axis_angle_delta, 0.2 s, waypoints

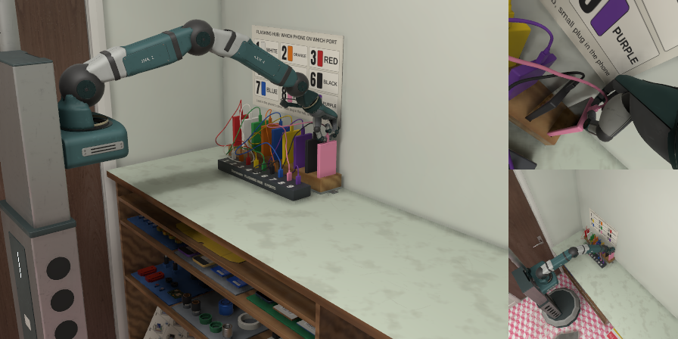R 816 -136 166, 5 -15 -99, 100 0 5, 1, tips 17 35 106, 18 58 108, 6 45 64. Base. Camera -550 -1573 732, 56 76 -32, 80 -60 -1

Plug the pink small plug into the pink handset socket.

position: 0.1 0.0 0.0; rotation: -0.30 0.75 0.59 0.1; gripper: 0.4; thumb: 0.1 -0.4 0.0; index: 0.0 0.4 0.0; middle: 0.0 -0.2 0.9
base: 0.0 0.0 0.0
